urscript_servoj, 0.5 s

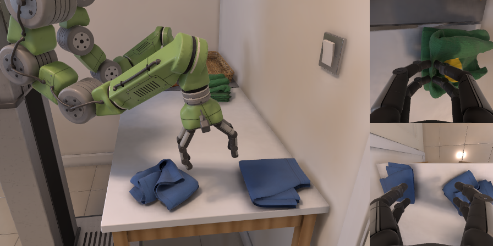R joints 26 -28 75 76 127 146 -82, 441 -351 926, 21 0 -98, -98 1 -21, 95, tips 19 -56 147, 18 55 147, -18 56 146, -18 -56 147. L joints 35 -10 34 91 161 114 -76, 496 386 840, 46 -7 -89, 88 -13 47, 0, tips 18 10 144, 18 -6 143, -18 -8 143, -18 8 143. Torso joints 687. Base. Camera 308 -978 1336, 10 89 -45, 99 -12 -1
servoj([0.4596, -0.4959, 1.3135, 1.3265, 2.2158, 2.5471, -1.4297]) # right
rq_move(62) # right
set_thumb([0.019, -0.056, 0.147]) # right
set_index([0.018, 0.055, 0.147]) # right
set_middle([-0.018, 0.056, 0.146]) # right
set_ring([-0.018, -0.056, 0.147]) # right
servoj([0.6037, -0.1767, 0.5933, 1.5843, 2.8074, 1.9976, -1.3310]) # left
rq_move(255) # left
set_thumb([0.018, 0.010, 0.144]) # left
set_index([0.018, -0.006, 0.143]) # left
set_middle([-0.018, -0.008, 0.143]) # left
set_ring([-0.018, 0.008, 0.143]) # left
set_torso([0.687])
set_base([0.000, 0.000, 0.0000])

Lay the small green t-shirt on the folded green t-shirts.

rq_move(61) # right
set_index([0.018, 0.056, 0.147]) # right
servoj([0.6013, -0.1870, 0.6159, 1.5794, 2.7440, 2.0548, -1.3618]) # left
set_thumb([0.019, -0.014, 0.130]) # left
set_index([0.018, 0.023, 0.125]) # left
set_middle([-0.018, 0.022, 0.125]) # left
set_ring([-0.018, -0.023, 0.124]) # left
